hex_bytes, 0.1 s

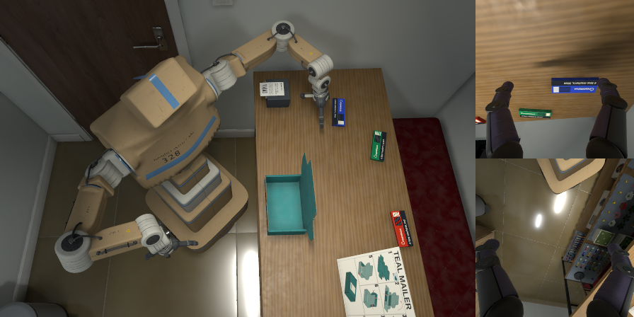R -279 1340 200, 1 100 1, 96 -1 27, 126, tips 0 -94 133, 0 92 134. L 347 1393 826, 23 97 -3, 10 1 100, 126, tips 0 79 144, 0 -78 145. Base. Camera 1501, -2 92 39, 100 3 0

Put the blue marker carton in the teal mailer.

8008008008008008000008008008008008008007378B78267F980580E0008008227EB8007DC7E7800800800
